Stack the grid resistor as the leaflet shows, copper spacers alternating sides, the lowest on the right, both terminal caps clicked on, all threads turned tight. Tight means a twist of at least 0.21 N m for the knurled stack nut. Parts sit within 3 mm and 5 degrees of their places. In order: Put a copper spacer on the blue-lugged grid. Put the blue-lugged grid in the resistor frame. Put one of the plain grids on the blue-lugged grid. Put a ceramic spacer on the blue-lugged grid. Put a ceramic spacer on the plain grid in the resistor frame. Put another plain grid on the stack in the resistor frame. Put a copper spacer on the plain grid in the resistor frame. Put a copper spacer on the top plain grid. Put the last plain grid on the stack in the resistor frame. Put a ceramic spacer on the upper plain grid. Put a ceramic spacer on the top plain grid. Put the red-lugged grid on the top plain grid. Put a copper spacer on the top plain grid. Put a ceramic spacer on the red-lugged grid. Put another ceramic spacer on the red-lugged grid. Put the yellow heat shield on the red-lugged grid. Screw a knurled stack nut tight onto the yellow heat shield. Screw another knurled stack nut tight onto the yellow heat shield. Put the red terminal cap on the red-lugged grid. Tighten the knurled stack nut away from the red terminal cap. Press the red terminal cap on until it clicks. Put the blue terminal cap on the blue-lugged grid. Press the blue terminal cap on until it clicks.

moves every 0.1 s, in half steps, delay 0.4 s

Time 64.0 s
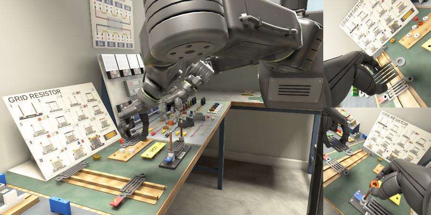C512 R505553442492594466403499523008t513524604i513551606m505538553r491535547l482535543e555511524 L479552404499600499592500461035t513485605i520438605m505438605r491464547l483468545e506485323

R502536500
R502554500
R502578500
R504594501e512552490
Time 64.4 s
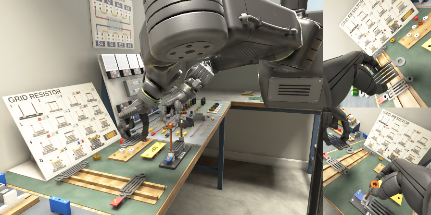C512 R505555441492594466403499522008t513524604i513551606m505538553r491535547l482535543e554509523 L479553404499600499592500461035t513485605i520438605m505438605r491464547l483468545e506485323

R504590501
R502572500
R502542500
hold
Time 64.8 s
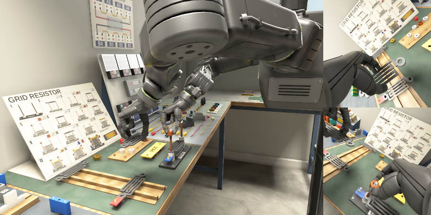C512 R505563441492594466403499523008t513524604i513551606m505538553r491535547l482535543e555514523 L479552404499600499592500461035t513485605i520438605m505438605r491464547l483468545e506485323

R504506501
hold
hold
hold
